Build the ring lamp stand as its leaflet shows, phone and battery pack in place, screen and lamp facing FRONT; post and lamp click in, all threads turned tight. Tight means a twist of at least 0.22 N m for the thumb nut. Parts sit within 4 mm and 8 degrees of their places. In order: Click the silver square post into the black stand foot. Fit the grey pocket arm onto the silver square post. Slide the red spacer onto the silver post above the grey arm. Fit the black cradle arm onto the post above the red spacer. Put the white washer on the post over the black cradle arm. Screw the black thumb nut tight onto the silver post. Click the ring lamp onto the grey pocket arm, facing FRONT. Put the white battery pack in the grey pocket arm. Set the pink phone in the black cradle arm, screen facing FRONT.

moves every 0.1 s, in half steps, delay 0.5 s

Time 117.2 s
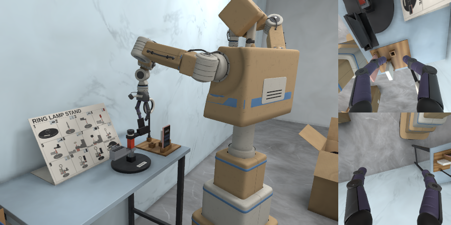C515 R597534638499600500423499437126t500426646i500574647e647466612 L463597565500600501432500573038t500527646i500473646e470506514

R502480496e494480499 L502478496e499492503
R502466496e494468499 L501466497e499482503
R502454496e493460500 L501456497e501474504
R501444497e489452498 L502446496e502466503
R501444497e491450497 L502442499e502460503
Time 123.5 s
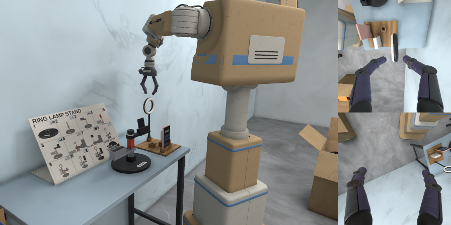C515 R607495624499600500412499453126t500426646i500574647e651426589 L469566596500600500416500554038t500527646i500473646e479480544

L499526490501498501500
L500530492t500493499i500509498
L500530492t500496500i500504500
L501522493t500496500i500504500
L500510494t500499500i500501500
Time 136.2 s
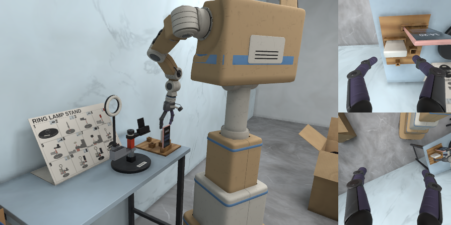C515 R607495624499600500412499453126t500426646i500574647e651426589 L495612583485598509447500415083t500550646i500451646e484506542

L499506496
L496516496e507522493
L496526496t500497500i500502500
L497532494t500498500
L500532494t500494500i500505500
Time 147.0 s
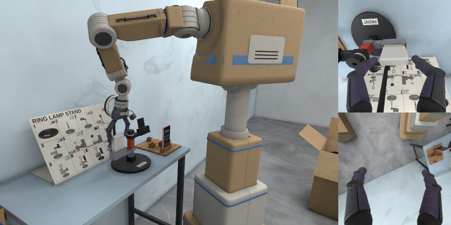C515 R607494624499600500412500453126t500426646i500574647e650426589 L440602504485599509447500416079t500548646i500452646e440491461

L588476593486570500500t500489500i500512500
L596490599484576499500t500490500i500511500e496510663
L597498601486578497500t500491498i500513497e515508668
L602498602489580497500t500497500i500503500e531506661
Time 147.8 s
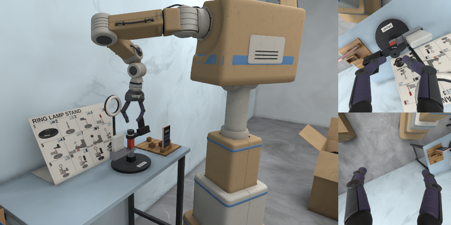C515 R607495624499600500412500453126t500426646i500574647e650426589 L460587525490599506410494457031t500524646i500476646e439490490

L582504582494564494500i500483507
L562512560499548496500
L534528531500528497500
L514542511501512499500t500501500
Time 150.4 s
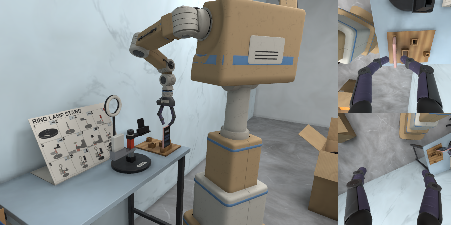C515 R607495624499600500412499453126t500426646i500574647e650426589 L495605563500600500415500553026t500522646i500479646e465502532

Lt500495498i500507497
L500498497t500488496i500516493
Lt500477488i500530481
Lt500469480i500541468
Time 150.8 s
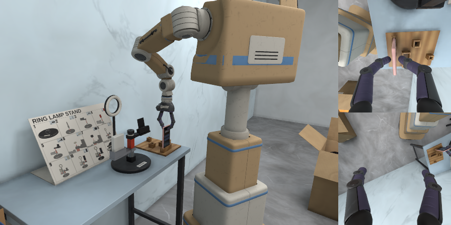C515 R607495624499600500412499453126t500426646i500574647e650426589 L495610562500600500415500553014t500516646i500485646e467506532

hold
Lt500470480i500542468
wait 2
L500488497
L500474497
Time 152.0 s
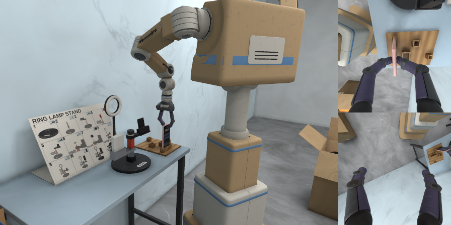C515 R607495624499600500412499453126t500426646i500574647e650426589 L495605562500600500415500553001t500509644i500491644e465503531

L407384452490502487500e446408421
L398400446489502486500e458422418
L403424447489502486500e472440429
L412444455490500487500e483462446
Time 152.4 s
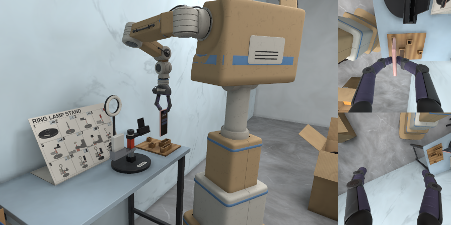C515 R607495624499600500412499453126t500426646i500574647e651426589 L488580559503600499416503554001t500509644i500491644e454486524

L439472467e490482467
L469500483496500496500
L490522493
L500536497
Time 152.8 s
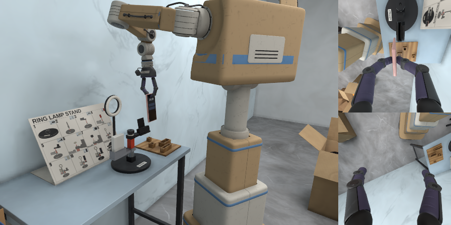C515 R607495624499600500412499453126t500426646i500574647e651426589 L469561549512599492417514554001t500509644i500491644e444470508

L503542497
L501538496
L501524499
L501512499
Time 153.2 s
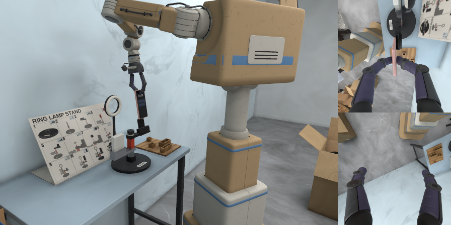C515 R607494624499600500412499453126t500426646i500574647e650426589 L460559545516598489418519554001t500509644i500491644e443468503

hold
hold
hold
hold
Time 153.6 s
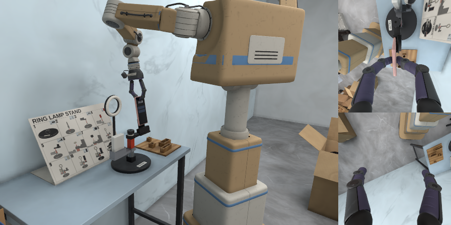C515 R607494624499600500412499453126t500426646i500574647e651426589 L460568544516598489418520554001t500509644i500491644e443473505

hold
L504496499
hold
hold
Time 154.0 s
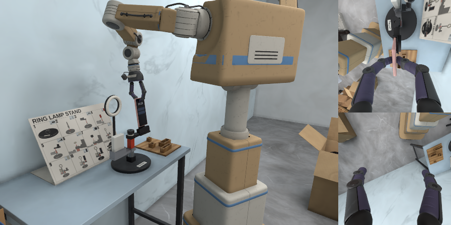C515 R607494624499600500412499453126t500426646i500574647e651426589 L460568545516598489418519554001t500509644i500491644e443473505

hold
L501498499
L500500497501500501500
L500500497503500503500
L500500497
L501500499
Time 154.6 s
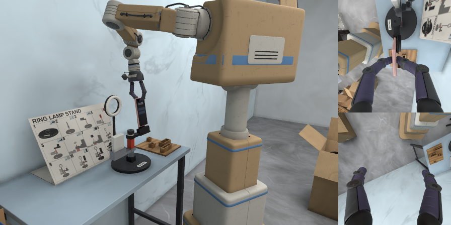C515 R607494624499600500412499453126t500426646i500574647e651426589 L460568545516598489418519554001t500509644i500491644e443473505

L503504497
L504506496
L504506496
L503506497
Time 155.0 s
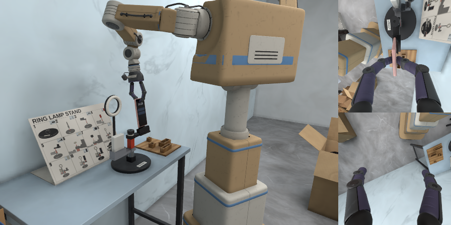C515 R607494624499600500412499453126t500426646i500574647e651426589 L460569545515598490418518554001t500509644i500491644e442474504

L503506497
L503506497
L504506496
L504506496
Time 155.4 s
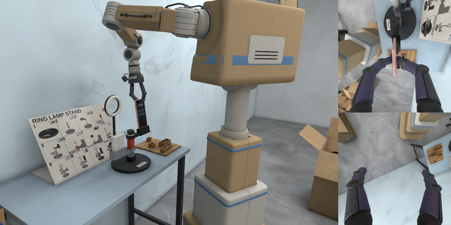C515 R607494624499600500412499453126t500426646i500574647e651426589 L460571544515598490418518554001t500509644i500491644e442475504

L504506496
L503506497
L503506497
L503506497
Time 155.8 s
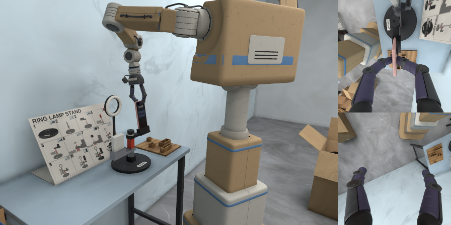C515 R607494624499600500412499453126t500426646i500574647e651426589 L460573544515598490418518554001t500509644i500491644e442476505

L503506497
L503504497
hold
L503496497
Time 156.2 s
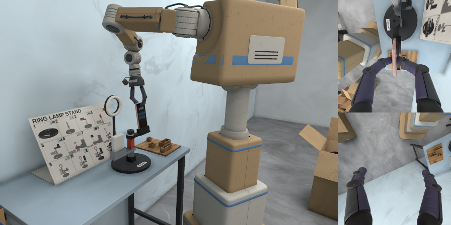C515 R607494624499600500412499453126t500426646i500574647e651426589 L461575544515598490418518554001t500509644i500491644e442477505

hold
hold
hold
hold
hold
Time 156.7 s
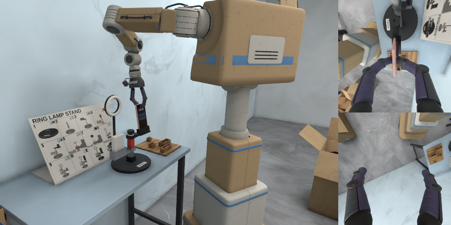C515 R607494624499600500412499453126t500426646i500574647e651426589 L461576544515598490418518554001t500509644i500491644e442478505

Lt500482491i500526485
L501496499t500498499i500503499
Lt500502500i500498500
L503496497t500504500i500497500
L503496497i500497500
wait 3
L501480499501500501500
L501460499t500506500i500494500
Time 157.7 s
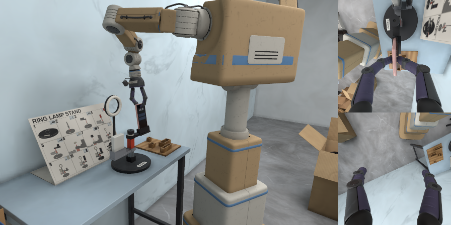C515 R607494624499600500412499453126t500426646i500574647e651426589 L461576544515598490418518554008t500513644i500488644e442478505

L503436497503500506500t500520501i500480501
L503426497504500507500t500525502i500475502
L503430497506500508500t500520501i500479501
L503446497506500508500i500487501
L503456497506500511500t500504500
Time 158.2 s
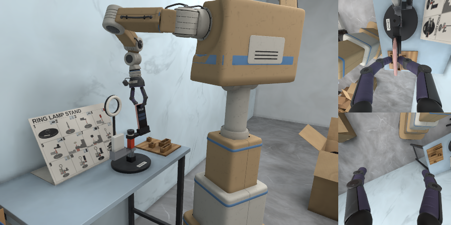C515 R607495624499600500412499453126t500426646i500574647e651426589 L461573544514599491417517554011t500514644i500487645e442476504

L503460497506500511500e506464494
L504462499506500508500e507464496
L503468497504500507500e507470499
L503478497503500506500
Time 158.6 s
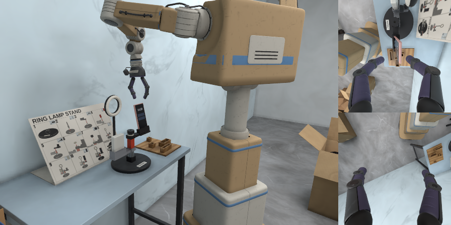C515 R607494624499600500412499453126t500426646i500574647e651426589 L461560544509599495417511554059t500539646i500463646e441469500

L503486497
hold
L501496499
hold
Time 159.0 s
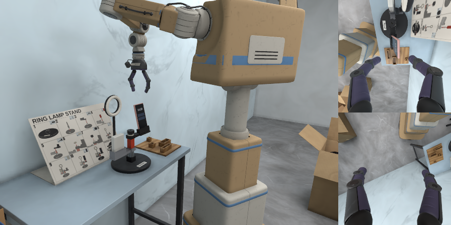C515 R607495624499600500412499453126t500426646i500574647e650426589 L461553544502600499416502554065t500541646i500459647e442462498

hold
hold
hold
hold
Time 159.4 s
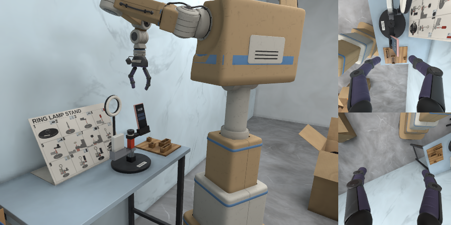C515 R607495624499600500412499453126t500426646i500574647e651426589 L461550544500600500416500554065t500541646i500459647e443461497

hold
hold
hold
hold
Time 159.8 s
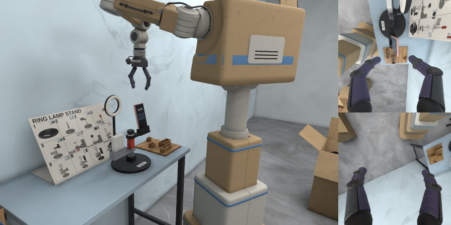C515 R607494624499600500412499453126t500426646i500574647e651426589 L461550544500600500416500555065t500541646i500459647e443461497

hold
hold
hold
hold
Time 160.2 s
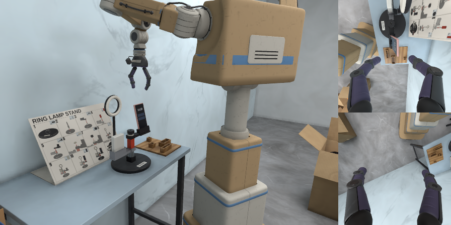C515 R607494624499600500412499453126t500426646i500574647e651426589 L461550544500600500416500555065t500541646i500459647e443461497

done
